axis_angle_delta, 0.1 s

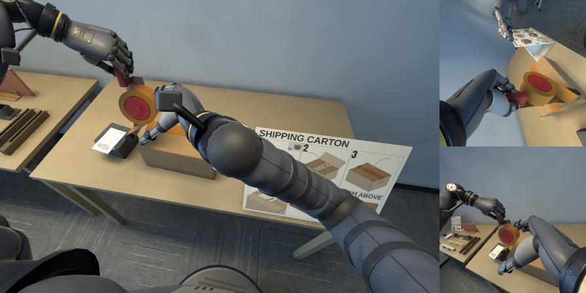R 390 210 408, 4 85 -53, 97 8 21, 96, tips 15 -12 123, 21 105 125, 4 107 125, -13 107 122, -28 104 103. L 537 368 388, 40 -6 -91, -1 100 -7, 16, tips 14 -28 125, 19 -59 125, 4 -59 126, -13 -57 121, -29 -56 110. Base. Head 12 53. Camera 124 16 694, 59 12 -80, 20 -98 0

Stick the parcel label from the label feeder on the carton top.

right position: -0.1 0.0 0.0; thumb: -0.1 0.0 0.0; index: 0.0 0.1 -0.1; ring: 0.0 0.0 0.0; little: 0.0 0.0 0.0
left position: -0.1 0.0 0.2; rotation: -0.98 0.22 -0.04 0.2; gripper: 0.1; thumb: 0.1 -3.9 -1.7; index: 0.1 2.2 -1.0; middle: 0.0 0.5 -0.2; ring: 0.1 0.8 -0.4; little: 0.1 0.0 0.0
base: 0.1 0.0 -0.2
